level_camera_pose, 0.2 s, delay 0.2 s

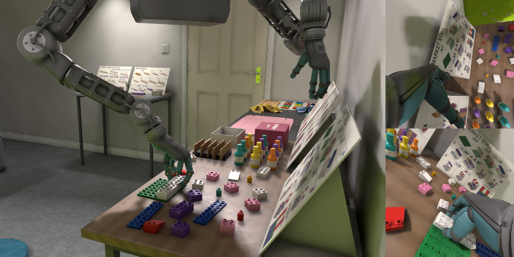R -40 360 886, 1 100 -1, 92 -2 -39, 25, tips 16 26 124, 24 66 125, 6 66 125, -10 43 56. L 348 82 999, -16 89 43, -30 -46 83, 96, tips 15 12 123, 21 -106 124, 4 -106 125, -13 -107 122. Base. Camera 390, 0 22 97, 100 -2 0
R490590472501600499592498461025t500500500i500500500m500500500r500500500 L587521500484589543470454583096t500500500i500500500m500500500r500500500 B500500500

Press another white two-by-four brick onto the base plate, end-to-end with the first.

R490593472501600499592499461011t503532488i497482494m500484494
